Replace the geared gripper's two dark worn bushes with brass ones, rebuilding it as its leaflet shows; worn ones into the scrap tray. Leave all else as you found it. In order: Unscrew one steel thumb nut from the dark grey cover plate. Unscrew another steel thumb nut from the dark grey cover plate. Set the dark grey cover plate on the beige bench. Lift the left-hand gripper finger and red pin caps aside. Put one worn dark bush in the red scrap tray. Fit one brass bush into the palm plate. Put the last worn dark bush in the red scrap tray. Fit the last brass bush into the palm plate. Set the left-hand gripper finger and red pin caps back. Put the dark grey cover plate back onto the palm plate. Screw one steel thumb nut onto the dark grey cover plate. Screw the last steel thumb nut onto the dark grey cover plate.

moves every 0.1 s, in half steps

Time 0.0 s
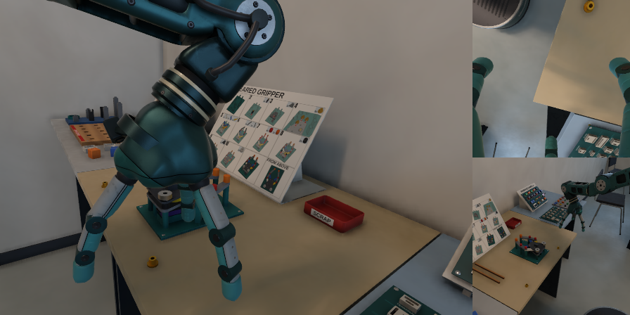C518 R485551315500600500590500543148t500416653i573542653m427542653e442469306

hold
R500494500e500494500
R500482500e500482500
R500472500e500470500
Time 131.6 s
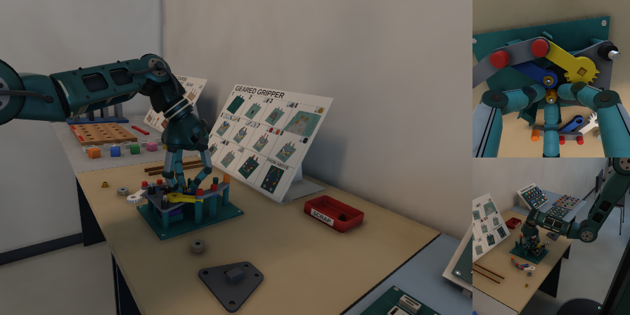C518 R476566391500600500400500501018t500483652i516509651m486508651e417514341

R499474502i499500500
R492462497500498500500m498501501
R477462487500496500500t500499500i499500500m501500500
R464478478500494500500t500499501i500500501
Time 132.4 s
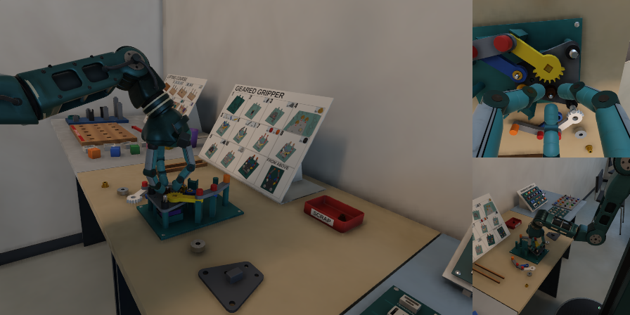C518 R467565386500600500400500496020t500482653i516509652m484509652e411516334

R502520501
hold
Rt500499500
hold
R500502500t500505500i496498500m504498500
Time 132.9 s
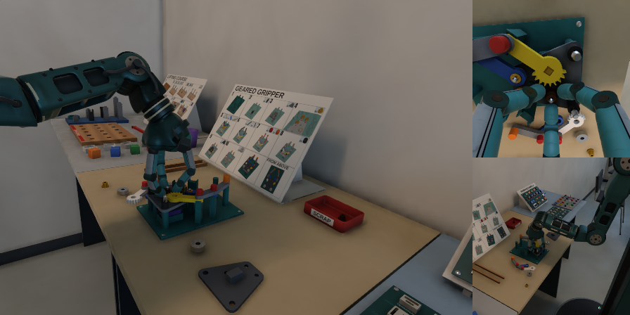C518 R468566387500600500400500496019t500482652i515509652m484509652e411516334

Rt500504500
R498502499t500505500i496498500m504498500
Rt500505500i496498500m504498500
Rt500500501i496498500m504498500
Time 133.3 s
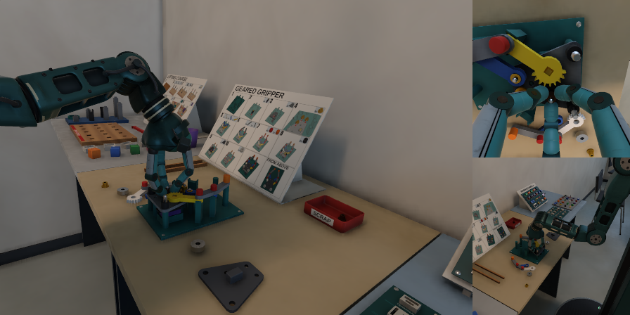C518 R468566387500600500400500496010t500487653i512507653m488507653e411516333

Rt500502499i498499499m502499499
Rt500506496i492496495m508496495
R500504500t500511494i487493492m513493492
R500496500t500512494i486492491m514492491
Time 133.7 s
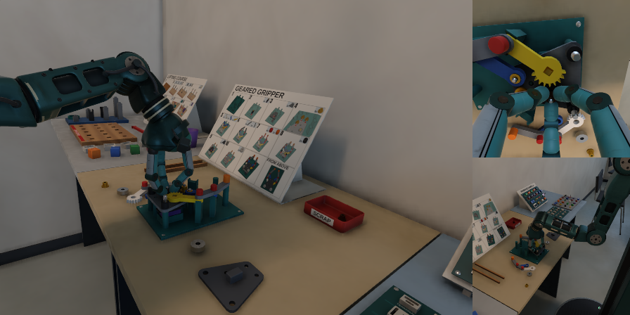C518 R468566387500600500400500496007t500488652i510506652m489506652e411516333

R500484500
R500476500
R500472500
R500476500
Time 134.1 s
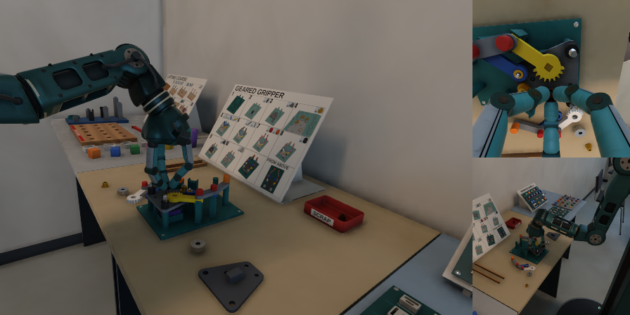C518 R467562387500600500400500496006t500489652i510506651m490506651e411516334

hold
hold
hold
R500492500
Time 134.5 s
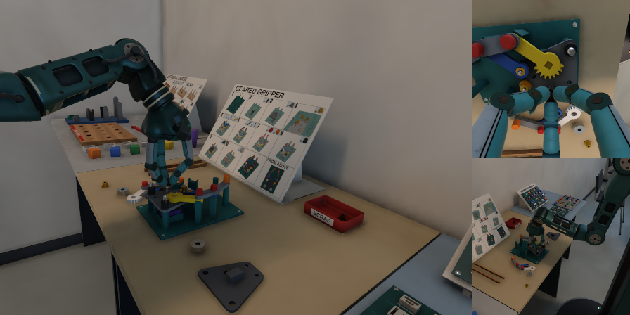C518 R467560387500600500400500496006t500489652i510506651m490506651e411516334

R500484500
R500482500
R500484500
R500490500
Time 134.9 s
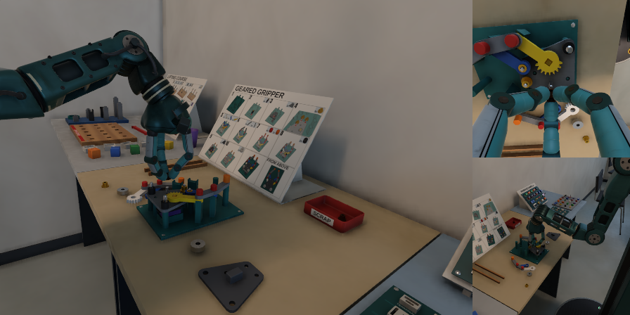C518 R467557387500600500400500496006t500489652i510506651m490506651e411516335

hold
hold
B501500500
B508500498
B521500495
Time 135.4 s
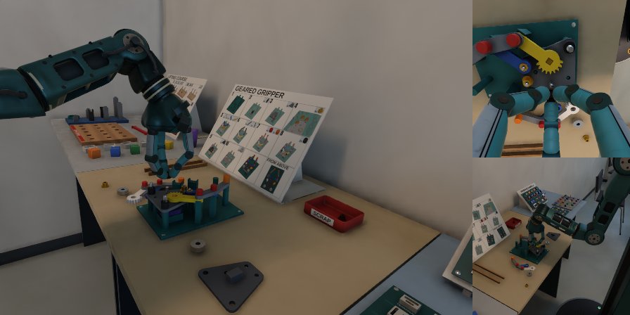C518 R468556387500600500400500496006t500489652i510506651m490506651e412515336

B536500490
B548499486
B557499484
B560499484
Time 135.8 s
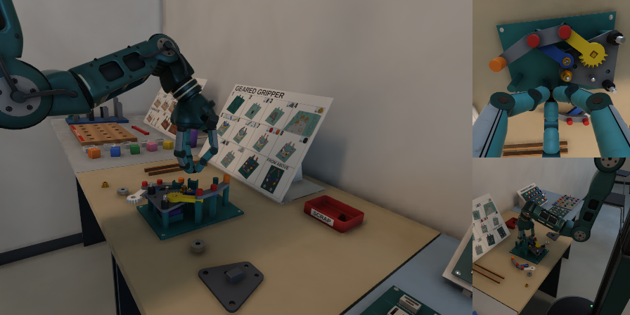C518 R483557399500600500400500499006t500489652i510506651m490506651e425515349

B558499486
B552499487
Ri488492492m512492492 B542499490
B528499493
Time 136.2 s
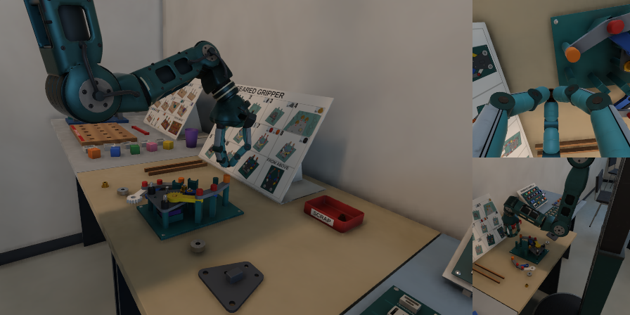C518 R501557413500600500400500503006t500489652i510506651m490506651e441515365

B513500498
hold
Rt500511494i488492492m512492493
hold
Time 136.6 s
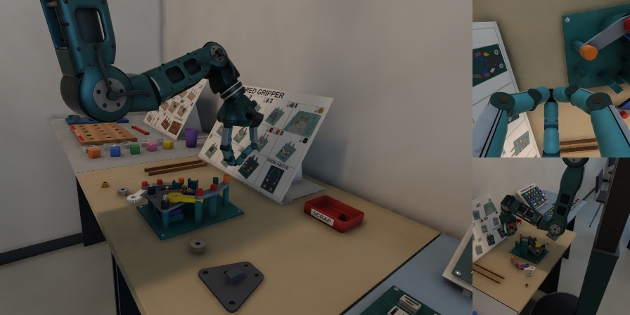C518 R503557415500600500400500504006t500489652i510506651m490506651e443515367

hold
Ri488492493m512492493
Ri488492492m512492492
Ri488492492m512492492
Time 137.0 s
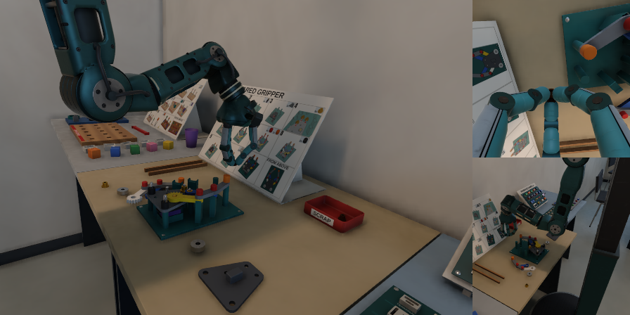C518 R503557415500600500400500504006t500489652i510506651m490506651e443515367

Ri488492492m512491492
Ri488492493m512492493
Ri488492493m512492493
R508502498i488492493m512492493
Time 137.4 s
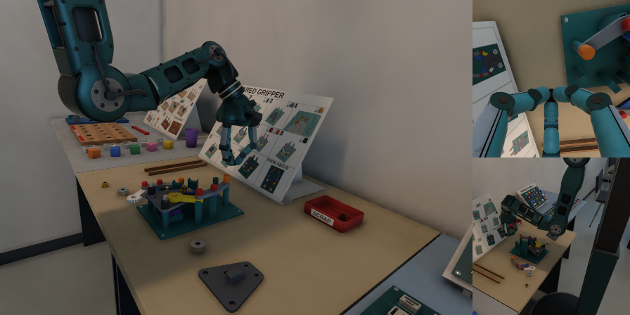C518 R503557414500600500400500504006t500489652i510506651m490506651e443515367

R522504493i488491492m512491492
R542504485i488491492m512491493
R567506475i488491492m512491493
R589510471500502500500i488491492m512491493
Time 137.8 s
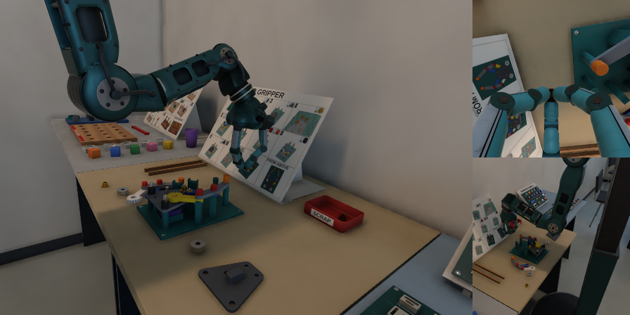C518 R509557412500600500400500504006t500489652i510506652m490506651e447515369

R603514466i488491492m512491492
R608514465i488491492m512491492
R610512463i488491492m512491492
R608512462i488491492m512491492
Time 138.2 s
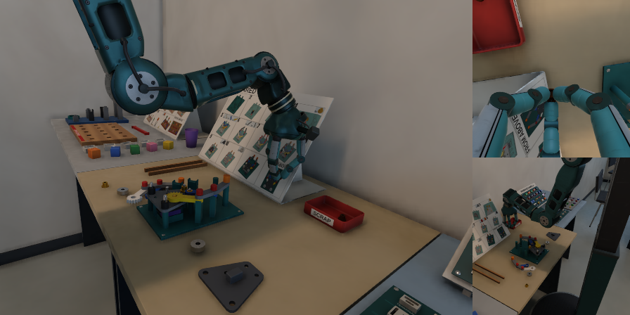C518 R534561404499600500400499505006t500489652i510506652m490506652e460512372

R608514462499502497500i488491492m512491492
R604516464i488491492m512491492
R600520466501502498500i488491492m512491492
R583522474i488491492m511491492
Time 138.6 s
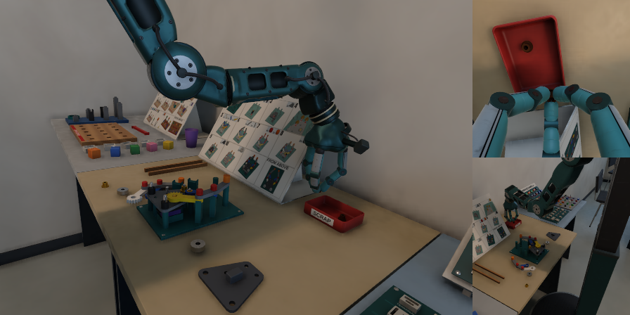C518 R553564397499600500400499506006t500489652i510506652m490506651e477504374

R554522484i488491492m511491492
R527518492i488491492m511491493
R509508497i488491492m511492493
Ri488491492m511492493
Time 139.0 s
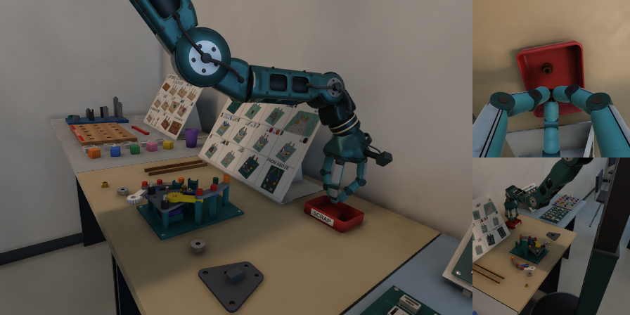C518 R564568394499600500400499506006t500489652i510506652m490506651e485499375

Ri488491492m511492493
Ri488491492m511491493
R500506500i488491492m511491493
R500518500498500499500i488491492m511491493
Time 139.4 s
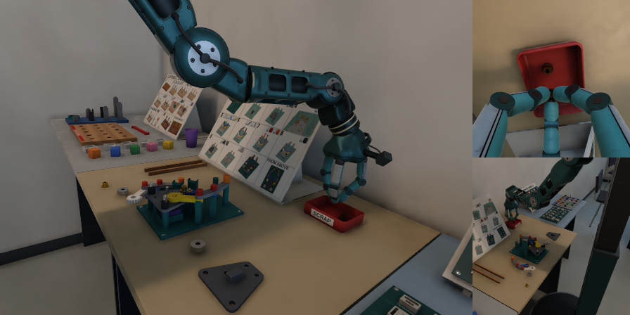C518 R564568394500600500400500506006t500489652i510506652m490506651e484499374

R499526497i488491492m511491493
R501530498i488491492m511491493
R501530498i488491492m511491493
R500528500i488490492m511491493
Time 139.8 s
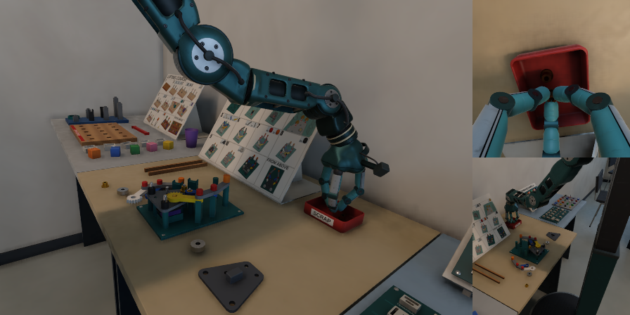C518 R564573394500600499400500506006t500489652i510506652m490506651e486498375

R500522500501500498500i488490492m511491493
Ri488490492m511491493
Ri488490492m511491493
Ri488490492m511491493
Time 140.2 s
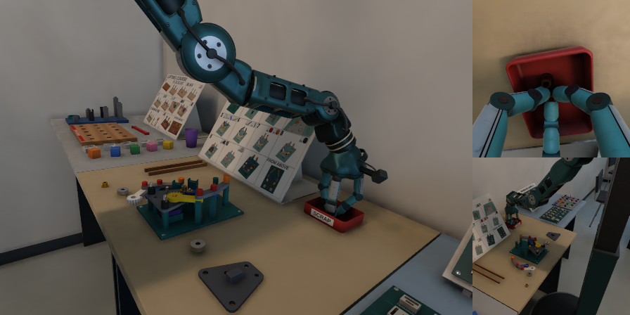C518 R564577394501600500400501506006t500489652i510506651m490506651e487497375

Ri488490492m511491493
Rt500506497i493495496m506495496
Rt500501500i499499500m501499500
Rt500499500i501500500m499500500
Rt500499500i501501500m499501500
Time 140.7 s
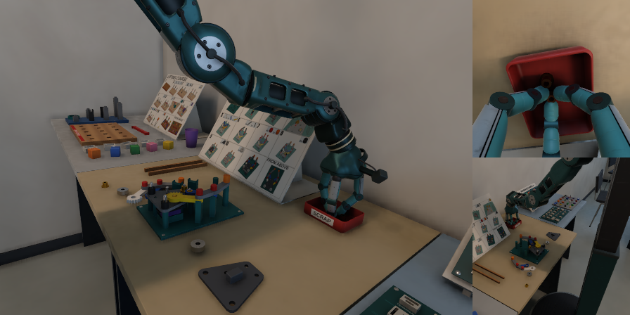C518 R564577394501600500400501506010t500487652i511507652m488507652e487497375

Rt500498499i501501499m498501499
Rt500498499i502501499
hold
Rt500498500i502501500
Rt500498501i501501501m499501501
Ri501501501
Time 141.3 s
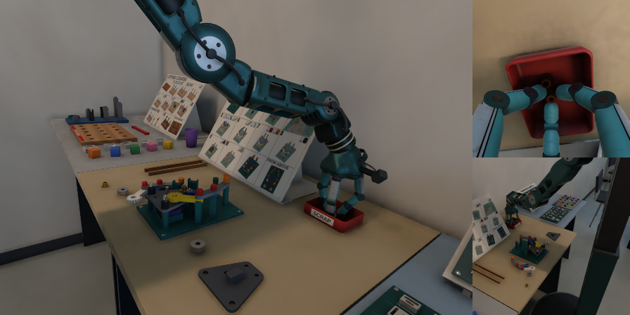C518 R564577394501600500400501506016t500484652i514508652m486508652e487497375

R500496500m499501501
R500490500
R500482500
R498472499
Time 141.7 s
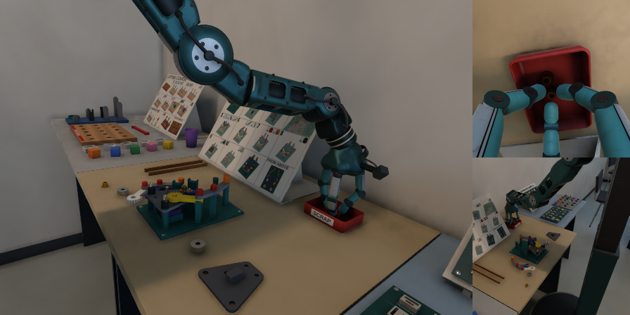C518 R564574394501600500400501506017t500483652i514508652m486508652e486498375

R489462505
R468452512
R441454523
R415466532499502502500
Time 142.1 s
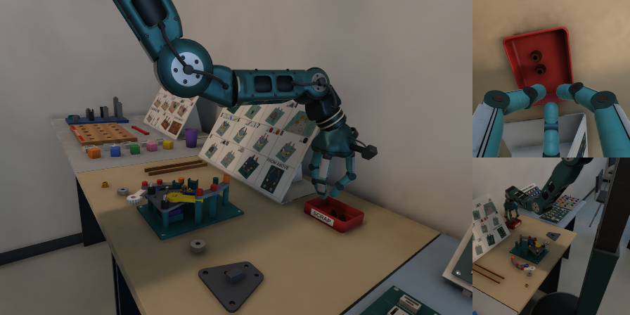C518 R555565397501600500400501506017t500483652i514508652m486508652e477504374

R399480538
R394490539
R393496541
R394498542501502503500
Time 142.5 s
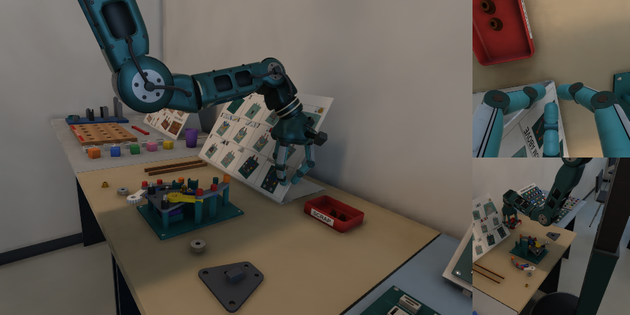C518 R536563404501600500400501507017t500483652i514508652m486508652e461511373

R394500539
R393502537500502500500
R391502533500502500500
R391502530
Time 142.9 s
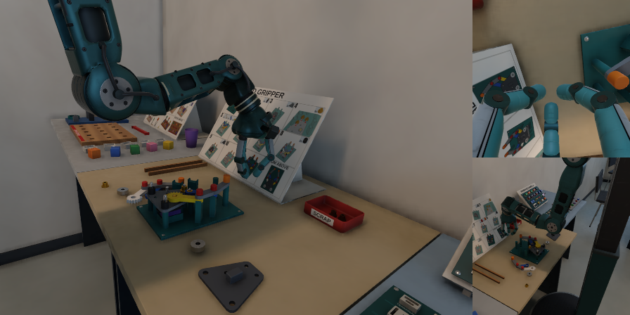C518 R510563412502600500400502509017t500483652i514508652m486508652e447515369

R390502527
R389502524501498503500
R390502520501494503500
R388502516501486503500
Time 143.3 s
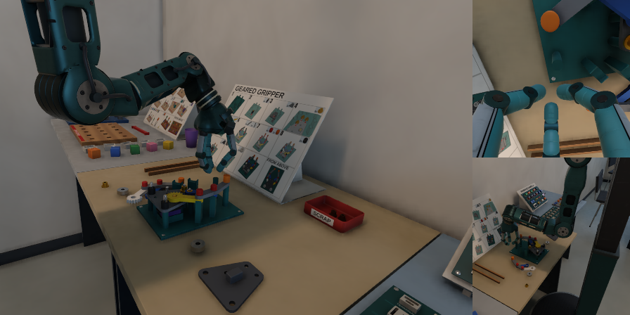C518 R487563417502600500400502506017t500483652i514508652m486508652e438516362

R388502512499482502500
R386502508499480502500
R387502506501480503500
R388502502501478503500
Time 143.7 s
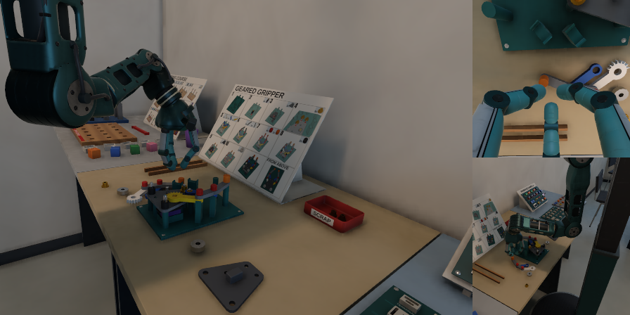C518 R463563418502600500400502492017t500483652i514508652m486508652e435516353

R387502499499478504500
R387504496498476503500
R387508496499474502500
R389512497501470503500
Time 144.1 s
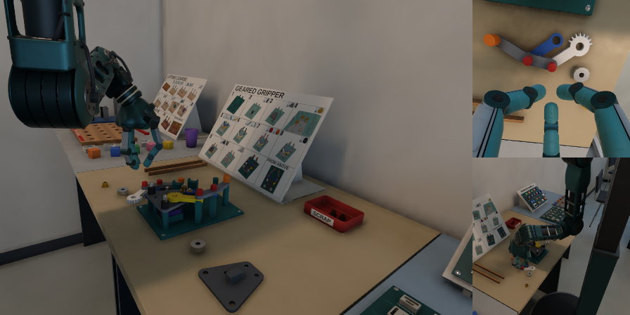C518 R440564417502600500404502474017t500483652i514508652m486508652e438516349

R394518496499474504500
R401526496
R422530498499496502500
R451532501
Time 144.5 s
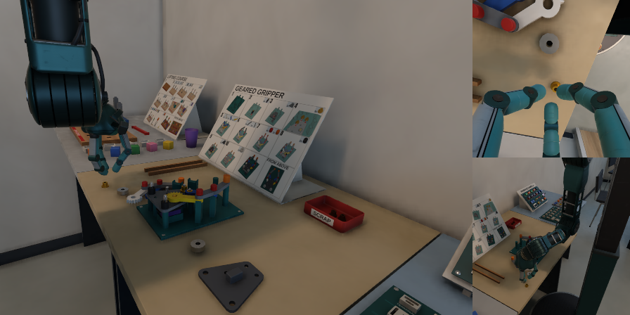C518 R421569416502600500406502465017t500483652i514508652m486508652e439516353

R477528502
hold
R498504499
hold
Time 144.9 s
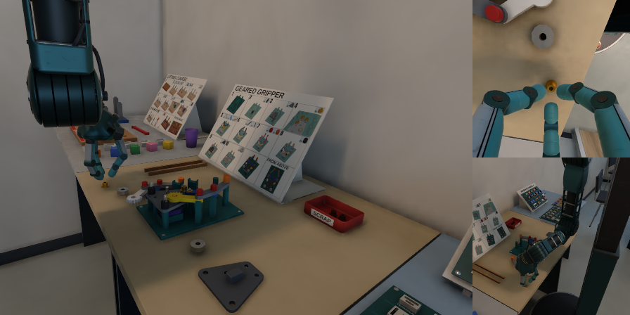C518 R420572416501600500406501465017t500483652i514508652m486508652e438516355

hold
R500512500501500503500t500496500i503502500m497502500
R500526500
R501532498
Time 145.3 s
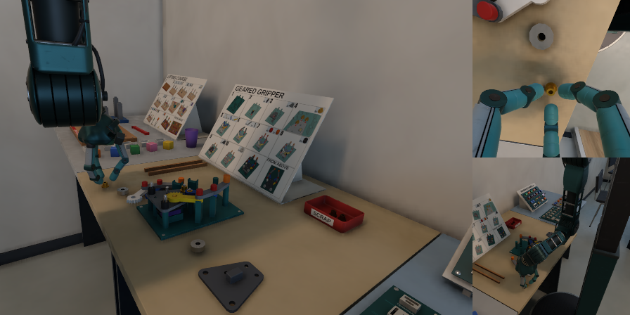C518 R420575416500600500406500465023t500480652i517510652m483510652e438516354

R500528500
R500518500
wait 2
Rt500502500i498499500m502499500
Rt500504500i496498500m504498500
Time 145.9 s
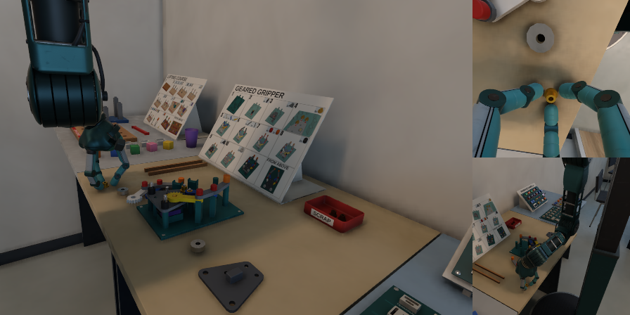C518 R420578416500600500406500465023t500480652i517510652m483510652e438516354

Rt500504500
Rt500504500i496498500m504498500
Rt500504500i496498500m504498500
Rt500504500i496498500m504498500
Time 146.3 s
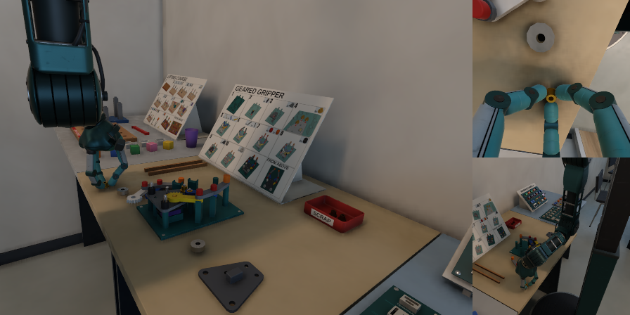C518 R420578416500600500406500465013t500485652i513507652m488507652e438516354

Rt500504500i496498500m504498500
Rt500501500i499500500m501500500
Rt500504497i494497496m506497496
Rt500509495i488493493m511493493
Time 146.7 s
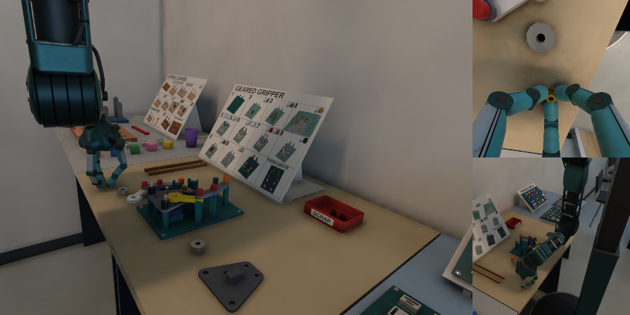C518 R420578416500600500406500465008t500487652i511506652m490506652e438516354

Rt500511494i485492491m514492491
hold
R501498498i488493493
R501488498m512493493
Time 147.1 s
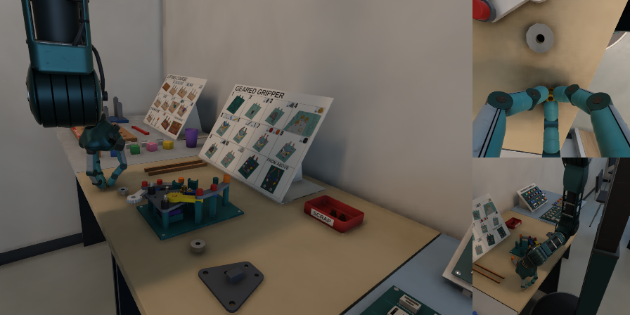C518 R420578416500600500406500465007t500487652i510506651m491505651e438516354

R503474502
R518460510
R538450519
R565454529
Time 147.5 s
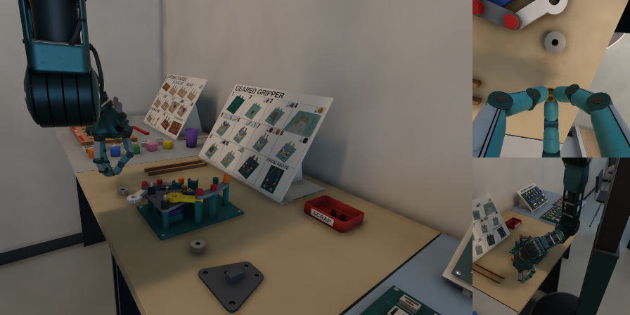C518 R424570418499600500406499465007t500487652i510506651m491505651e438516353

R584462537
R593470541501498498500
R595478545501496498500
R595482545501496498500i488492492m511493493
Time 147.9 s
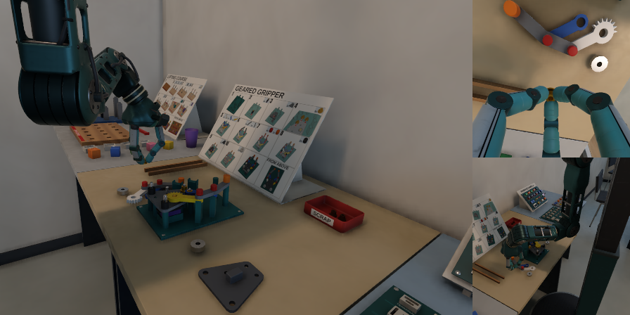C518 R445563428499600500407499464007t500487652i510506651m491505651e436516356

R598484544501496498500
R598486544499496497500
R598488544
R597488546501496498500t500511494i488492492m511493493
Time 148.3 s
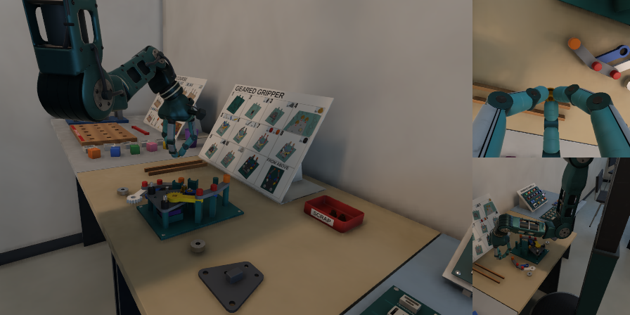C518 R465560437499600499408499462007t500487652i510506651m491505651e437516365

R597488546i488492492m511493493
R596488543501498498500i488491492m511492493
R595488542501498498500i488491492m511492493
R589488540i488491492m511492493
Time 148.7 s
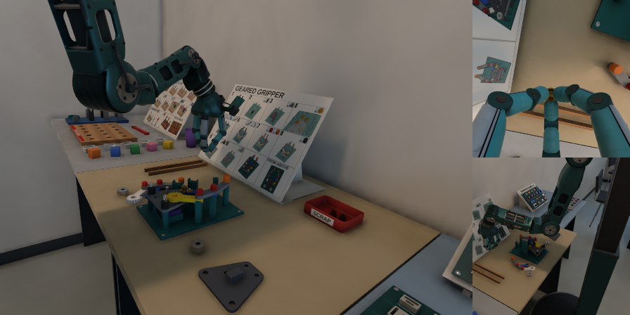C518 R483558445499600500408499460007t500487651i510506651m491505651e443514378

R579488537501498498500i488491492m511492493
R560490529i488491492m511492493
R538494519501498498500i488491492m511492493
R517498507i488491492m511492493
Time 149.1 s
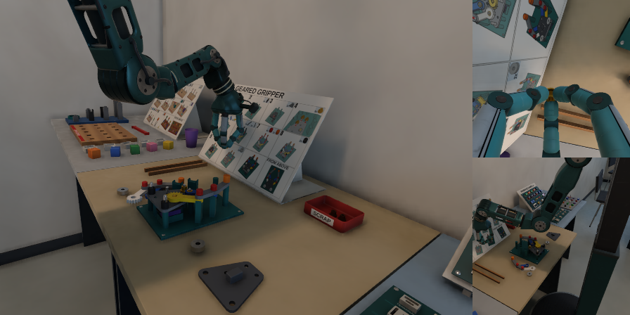C518 R497556451500600500409499458007t500487651i510506651m491505651e450510386

Ri488491492m511492493
Ri488491492m511492493
Ri488491492m511492493
Ri488491492m511492493
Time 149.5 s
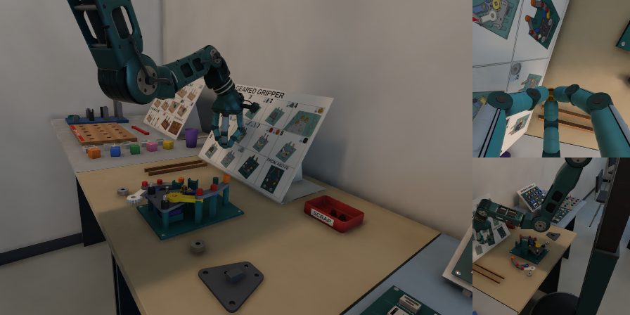C518 R497556451500600500409500458007t500487651i510506651m491505651e450510386

Ri488491492m511492493 B494500497
Ri488491492m510492493 B482500491
Ri488491492m510492493 B469500484
R494494494i489490492m510492493 B458501478
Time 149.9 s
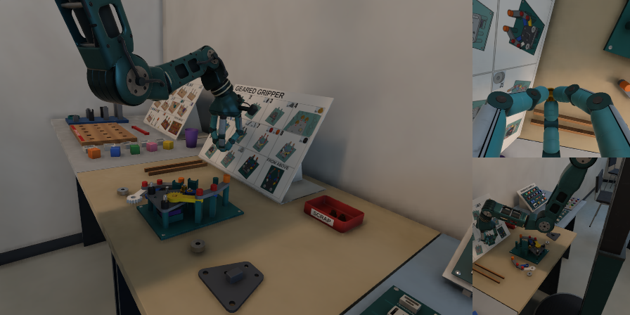C518 R495557446500600499408499461007t500487651i510506651m491505651e447510381

Ri489490492m510492493 B448501473
R498496496i489490492m510492493 B441502470
R499498497i489490492m510492493 B436502467
Ri489490492m510492493 B435502466
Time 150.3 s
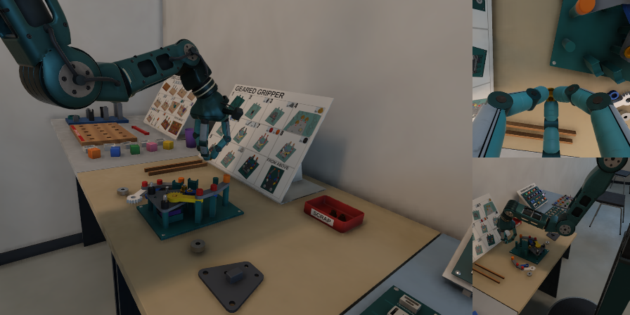C518 R485556418500600500405500470007t500487651i510506651m491505651e433510362

Ri489490492m510492493 B435502467
Ri489490492m510492493 B439502468
Ri489490493m510492494 B444501471
Ri489490493m510492494 B453501477
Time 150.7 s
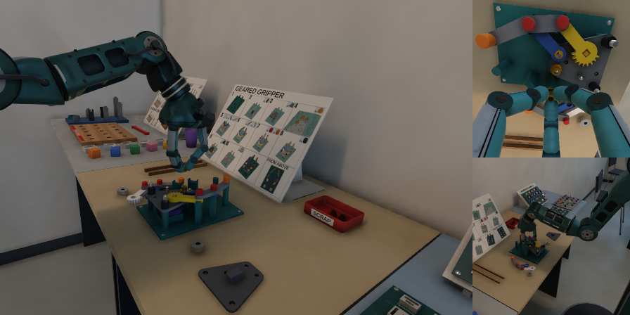C518 R472556394500600500402500479007t500488651i510506651m491505651e416510343

Ri489490492m510492493 B464501481
R504504505i489490492m511491493 B476500487
R506504506i489490492m511491493 B488500495
Ri489490492m511491493
